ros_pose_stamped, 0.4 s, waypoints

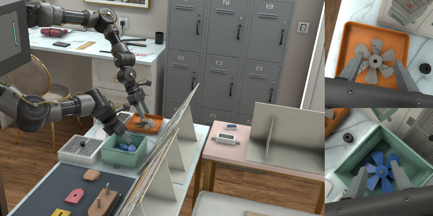R 590 105 90, 32 44 -84, 82 -57 1, 46. L 586 395 67, 49 -6 -87, -1 -100 6, 60. Camera 1083 -1203 917, -22 87 -44, 96 27 5
right_pose: {position: {x: 0.5903, y: 0.1051, z: 0.0898}, orientation: {x: -0.851, y: -0.443, z: -0.252, w: 0.127}}
right_gripper: {position: 0.0461}
left_pose: {position: {x: 0.5856, y: 0.3951, z: 0.0667}, orientation: {x: 0.967, y: 0.002, z: 0.251, w: 0.032}}
left_gripper: {position: 0.0596}

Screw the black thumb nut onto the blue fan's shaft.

right_pose: {position: {x: 0.5587, y: 0.0945, z: 0.1198}, orientation: {x: -0.841, y: -0.436, z: -0.285, w: 0.149}}
right_gripper: {position: 0.0601}
left_pose: {position: {x: 0.5893, y: 0.3348, z: 0.0777}, orientation: {x: 0.960, y: 0.243, z: 0.123, w: 0.060}}
